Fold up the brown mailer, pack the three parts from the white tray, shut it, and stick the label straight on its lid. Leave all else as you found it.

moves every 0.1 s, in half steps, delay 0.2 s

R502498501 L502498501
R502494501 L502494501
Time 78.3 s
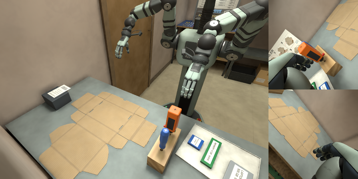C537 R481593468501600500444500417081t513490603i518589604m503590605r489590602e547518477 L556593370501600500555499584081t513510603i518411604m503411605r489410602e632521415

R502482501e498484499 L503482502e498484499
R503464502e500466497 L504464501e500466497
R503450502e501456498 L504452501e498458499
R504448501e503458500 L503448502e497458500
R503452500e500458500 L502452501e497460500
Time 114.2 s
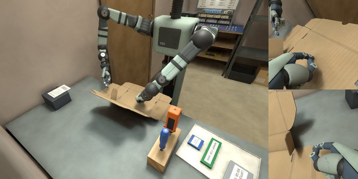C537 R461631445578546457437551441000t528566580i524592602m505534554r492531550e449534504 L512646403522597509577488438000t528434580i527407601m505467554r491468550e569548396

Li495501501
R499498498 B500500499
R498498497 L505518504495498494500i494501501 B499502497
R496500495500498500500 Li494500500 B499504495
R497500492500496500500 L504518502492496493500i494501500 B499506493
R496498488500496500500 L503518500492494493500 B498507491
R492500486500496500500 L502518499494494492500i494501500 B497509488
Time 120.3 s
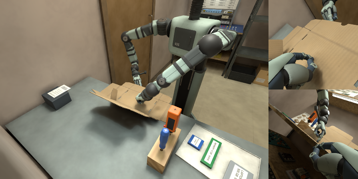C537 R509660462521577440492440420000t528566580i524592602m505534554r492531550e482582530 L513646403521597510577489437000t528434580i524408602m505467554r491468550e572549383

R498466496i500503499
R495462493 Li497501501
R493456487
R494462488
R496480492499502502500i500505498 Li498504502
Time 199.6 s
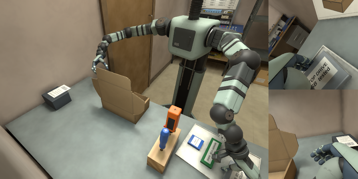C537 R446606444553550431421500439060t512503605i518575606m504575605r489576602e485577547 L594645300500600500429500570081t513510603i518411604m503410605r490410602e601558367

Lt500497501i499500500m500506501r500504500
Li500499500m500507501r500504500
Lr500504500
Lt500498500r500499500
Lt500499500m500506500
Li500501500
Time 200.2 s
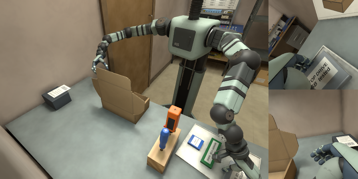C537 R446606443553550431421500439060t512503605i518575606m504575605r489576602e485577547 L594645300500600500429500571079t513507604i518417605m503414605r490417602e601558367

hold
Lm500506500
Lm500506501
Lm500507501
Lt500494502i500504501m500502501
Lt500485502i500508501m500505500r500501500
Lt500477502i500512501m500507500r500502500
Lt500477501i500513501m500509500
Li499514501r500503500
hold
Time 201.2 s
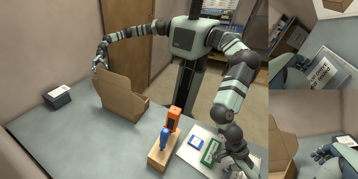C537 R446606443553550431421500439060t512503605i518575606m504575605r489576602e485577547 L594645300500600500429500571074t513504605i518418605m503417605r490417602e601558367

L502498503t500480502r500504500
L502488503
L503470501
L503432501
L502396506500502500500
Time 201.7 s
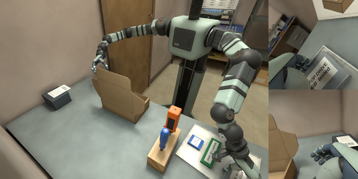C537 R446607443553550431421500439060t512503605i518575606m504575605r489576602e485577547 L594644300500600500429500571074t513505605i517419605m503418605r490418602e602558366

L490378521500518500500e548416506
L480380538500538500500
L468392556500556500500
L458404570500570500500
L455414575500578500500
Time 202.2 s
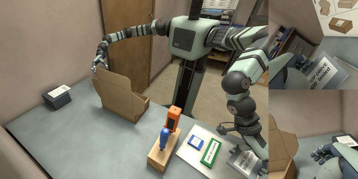C537 R446606443553550431421500439060t512503605i518575606m504575605r489576602e485577547 L591616306500600500445500583074t513505605i517419605m503419605r490418602e614538368

L453418576500578500500
L451416577500580500500
L453416576500580500500
L455420575500578500500e557498519
L453424576500578500500e543510509
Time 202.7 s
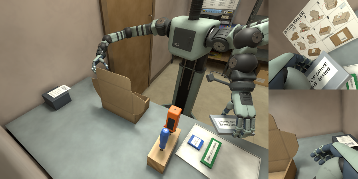C537 R446606443553550431421500439060t512503605i518575606m504575605r489576602e485577547 L579595324500600500507500600074t513505605i517419605m503419605r490418602e637524375

L453436576502580499500e530518501
L455452575502578499500t499478501i501513501m501507500r500504501e515522494
L453468576502578499500e503518491
L450482576502580499500e491516487
L440490578501578502500e475504488
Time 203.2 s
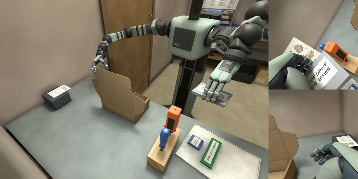C537 R446606443553550431421500439060t512503605i518575606m504575605r489576602e485577547 L565576346500600499578500563073t513505605i518419605m503419605r490418602e649527378

L430498578501570502500r500503500e456488489
R501498502 L415514573503554501500
L398532568503538501500
L395550563503530501500
L399564558503528501500
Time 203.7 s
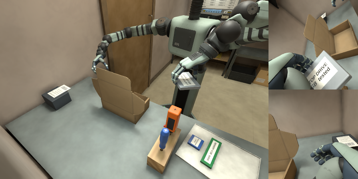C537 R446606443553550431421500439060t512503605i518575606m504575605r489576602e485577547 L545577366500600500600500506073t512505604i518419605m503419605r490418602e640526375

L400570556501526502500
L403570557501526502500
L404570559501526502500
L402572558501526502500
L402572558500526500500
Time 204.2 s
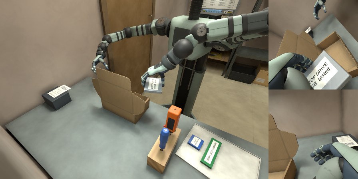C537 R446607443553550431421500439060t512503605i518575606m504575605r489576602e485577547 L518594382500600500598500479073t512505604i518419605m503419605r490418602e612525373

L402572558500528500500
L402572558501528502500
L405572556501526502500
L415570549501520502500
L428564540501514502500t501479502i499512501m500507500
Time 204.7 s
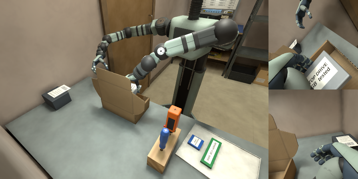C537 R446607443553550431421500439060t512503605i518575606m504575605r489576602e485577547 L491614397501600500589499454073t512505604i518419605m503419605r490418602e580536381

L458540524
L488512508
hold
hold
L503498501
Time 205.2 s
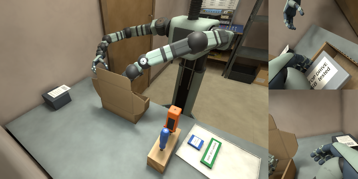C537 R446607443553550431421500439060t512503605i518575606m504575605r489576602e485577547 L478625404500600500585500447073t513505605i518419605m503419605r490418602e564549392

L501500502500502500500
L504522502
L506558501
L507580500
L504580499
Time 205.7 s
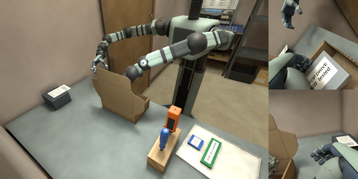C537 R446607444553550431421500439060t512503605i518575606m504575605r489576602e485577547 L478628404500600500584500446073t513505605i518419605m503419605r490418602e563550392

L503562501
L504540502
L504518499
hold
hold
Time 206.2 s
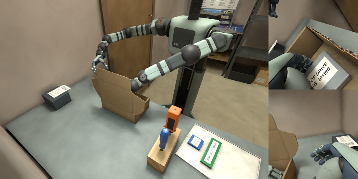C537 R446607443553550431421500439060t512503605i518575606m504575605r489576602e485577547 L478646404500600500584500446073t513505605i518419605m503419605r490418602e561563395

Lt499479501m500507500r501504501
L503498501
hold
Lt499490502i500506501m500504500r500502500
Lt501500500i500499500m501500500r499500500
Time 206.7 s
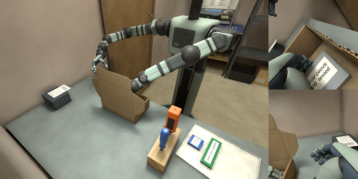C537 R446607443553550431421500439060t512503605i518575606m504575605r489576602e485577547 L478646404500600500584500446073t513505604i518419605m503419605r490419603e561564395

Lt500501500m500499500r500499500
Li500499500m500499500r500499500
Li500499500m500499500r500498500
L504496499t500500501i500499500m500498500
Lt500504499i500496500m500495500r500495500
Lm500493500r500494500
Li500495499m500495500
Lt500501500i500498499
hold
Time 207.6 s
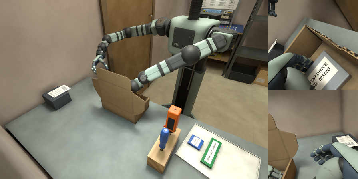C537 R446607443553550431421500439060t512503605i518575606m504575605r489576602e485577547 L478646404500600500584500446081t513510603i518413605m503413605r490413603e561563395

hold
hold
hold
L503492501
L503484501
L506466501e502484492
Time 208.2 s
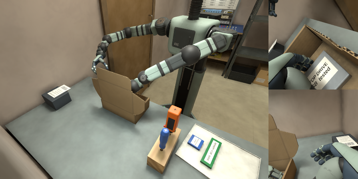C537 R446607443553550431421500439060t512503605i518575606m504575605r489576602e485577547 L478646404500600500584500446081t513511603i518411604m503410605r490410603e561563395

L507442500e508464487
L509418499e513448487
L512402499e519440485
L512418499e514448493
L507460500e504474502
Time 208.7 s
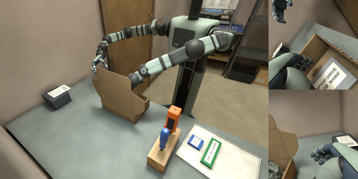C537 R446607443553550431421500439060t512503605i518575606m504575605r489576602e485577547 L479634404500600500584500446081t513511603i518411604m503410605r490410603e563555392

Le498498504
L503500501
hold
hold
hold
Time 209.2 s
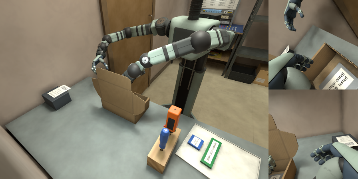C537 R446607444553550431421500439060t512503605i518575606m504575605r489576602e485577547 L480623404500600500584500446081t513511603i518411604m503410605r490410603e566547390

hold
L503498498
hold
L504498499
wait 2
L546472475500492500500t500496501i500506501m500503500r500501500
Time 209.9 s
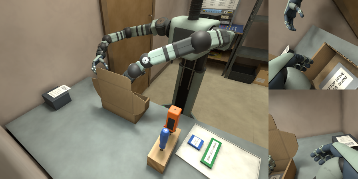C537 R446607443553550431421500439060t512503605i518575606m504575605r489576602e485577547 L480623404500600500584500446081t513511603i518411604m503410605r490410603e566547390

L590448450500484500500t500493501i500509501m500506500r500505500
L611436438500482500500
L612438440500482500500m500506501e609450447
L607438443500484500500m500505500r500504500e610464456
L602440444500484500500e609466468
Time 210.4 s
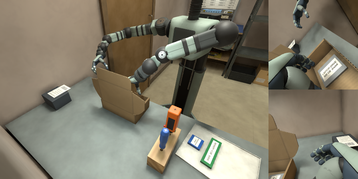C537 R446606443553550431421500439060t512503605i518575606m504575605r489576602e485577547 L498613393500600500590500456075t513505604i518420605m503416605r490415603e581537380

L604440443500482500500r500503500e610468480
L607440441501482497500t499501499e611476489
L607440441501482497500t499498500
L607440441502482499500
L607440441502482499500t500498500
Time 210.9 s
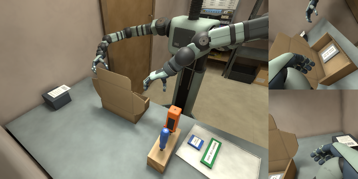C537 R446607443553550431421500439060t512503605i518575606m504575605r489576602e485577547 L526596378500600500596500471071t513503604i518420605m503420605r490419603e613528372

L603442439499478498500
L591444435499460498500
L577450432502442499500
L565462429502430499500
L554484431501426497500e523508506
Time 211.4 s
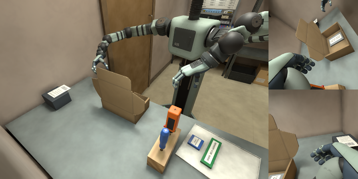C537 R446606443553550431421500439060t512503605i518575606m504575605r489576602e485577547 L552581361499600500600501499069t513501604i518420605m503420605r490419603e642528374

L543534439499432498500
L535584449499444498500
L529614461500456500500
L523624470500466500500
L521628474500470500500
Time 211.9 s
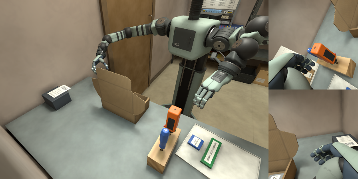C537 R446607443553550431421500439060t512503605i518575606m504575605r489576602e485577547 L564590345500600500583500555069t513501604i518420605m503420605r490419603e650534375

L519628478500474500500
L515628483498480501500
L510620490498488501500
L505574497
L503524501
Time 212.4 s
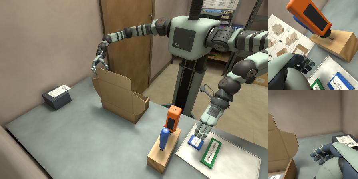C537 R446606443553550431421500439060t512503605i518575606m504575605r489576602e485577547 L568622339500600501569500573069t513501604i518420605m503420605r490419603e648544371

hold
hold
hold
L500498500
L497498499
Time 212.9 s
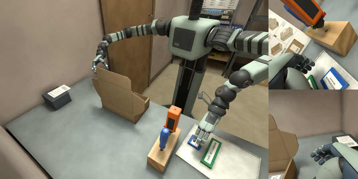C537 R446606443553550431421500439060t512503605i518575606m504575605r489576602e485577547 L569631339500600500567500574069t513501604i518420605m503420605r490419603e646547369

hold
hold
L501498502
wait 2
L500530500500498500500e483510492
L498560501e469518487
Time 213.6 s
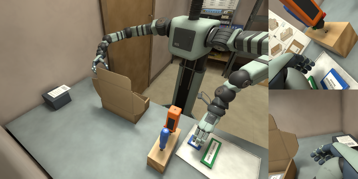C537 R446606443553550431421500439060t512503605i518575606m504575605r489576602e485577547 L569631338500600500567500574069t513501604i518420605m503420605r490419603e645547369

L500558500e473516489
L500538500e480514492
L501528502
L502522503
L502512503
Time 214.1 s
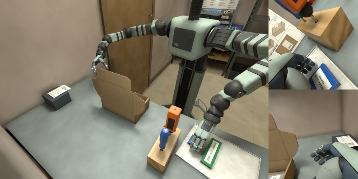C537 R446607443553550431421500439060t512503605i518575606m504575605r489576602e485577547 L568643338500600500567500574069t513501604i518420605m503420605r490419603e640550367

L501504502
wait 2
Lt500498500i500504500m500502500
Lt500494500i500507500m500506500r500504500
Li500507500
Lt500494500i500507500r500504500
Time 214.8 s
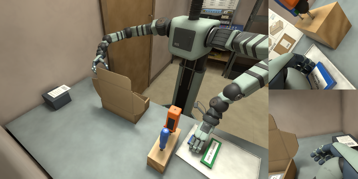C537 R446606443553550431421500439060t512503605i518575606m504575605r489576602e485577547 L568646338500600500567500575068t512502604i518421605m503421605r490419603e639551367

Lt500493500i500507500m500505500r500504500
Li500506500m500505500r500504500
Lt500493500i500506500m500505500r500504500
Lt500498500i500500501m500505500r500504500
Li500499500m500505500r500504500
